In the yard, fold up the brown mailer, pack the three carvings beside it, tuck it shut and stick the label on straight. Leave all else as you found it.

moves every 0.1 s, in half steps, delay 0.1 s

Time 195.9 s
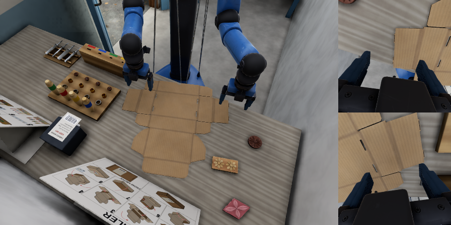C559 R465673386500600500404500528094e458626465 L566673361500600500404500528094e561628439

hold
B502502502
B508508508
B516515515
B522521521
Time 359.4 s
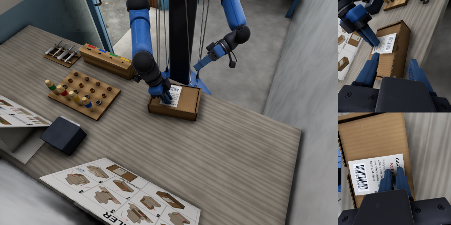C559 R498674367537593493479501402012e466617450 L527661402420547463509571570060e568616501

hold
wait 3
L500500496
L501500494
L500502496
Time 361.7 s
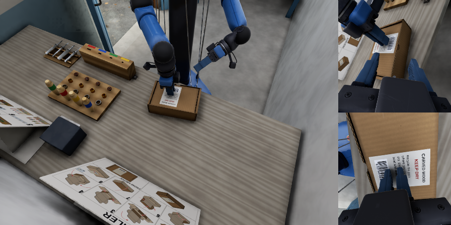C559 R501674379511599500478503402012e469618455 L528661400420547463509571570060e568616500

R506514525
R503520508
R500514500
R500506500
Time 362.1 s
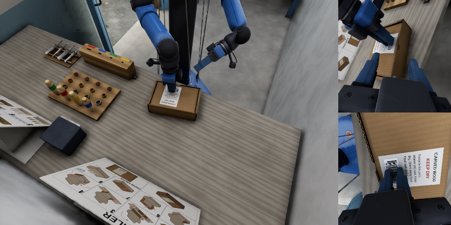C559 R502676384507600500478501402011e469619458 L528661401420547463509571570060e568616500

R500494500503500499500
R500480500
R501478498
R500490500
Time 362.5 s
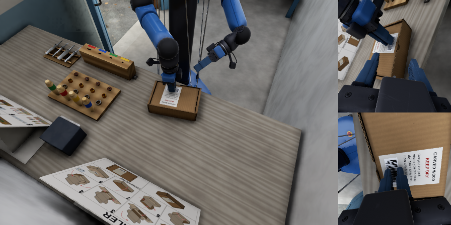C559 R502674384507600501478502402012e469619458 L528661400420547463509571570060e568616500

hold
hold
R483478512500500500540
R465458527500500500540
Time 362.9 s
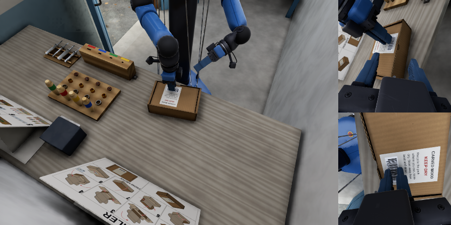C559 R502673384507600501478502402012e469619458 L528661401420547463509571570060e568616500

R441460549500500500540
R420470566500500500540
R412476573
R414480572
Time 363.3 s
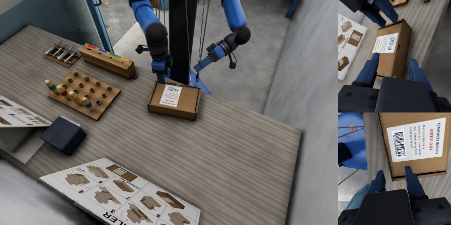C559 R490665393508600500478502402049e464620469 L528661400420547463509571570060e568616500

R423482563
R438486550
R464492529
hold
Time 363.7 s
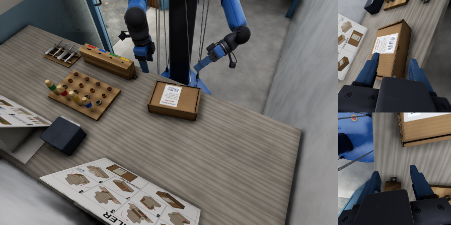C559 R473661407508600500478502402060e462620484 L527661401420547463509571570060e568616500

hold
hold
hold
hold
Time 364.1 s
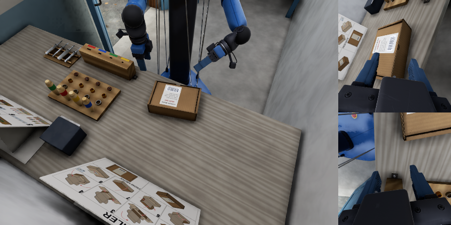C559 R472660408508600501478502402060e462620486 L528661400420547463509571570060e568616500

hold
R498500499
hold
hold
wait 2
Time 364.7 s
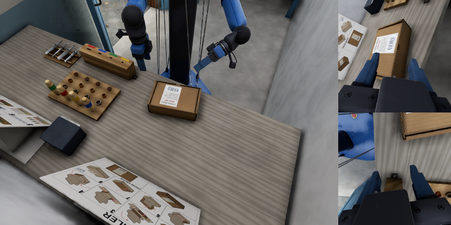C559 R471661408508600501478502402060e462620485 L528661401420547463509571570060e568616500

hold
hold
hold
hold
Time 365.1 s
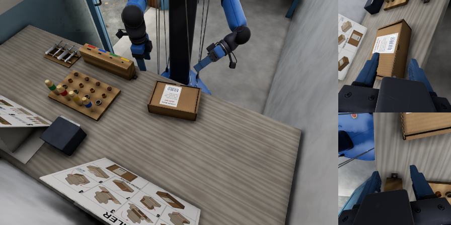C559 R471661408507600501478502402060e462620485 L528661401420547463509571570060e568616500

hold
hold
hold
hold
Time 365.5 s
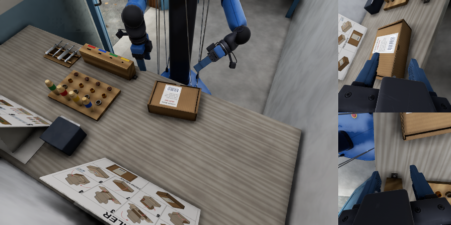C559 R471661408507600501478502402060e462620485 L528661401420547463509571570060e568616500

done
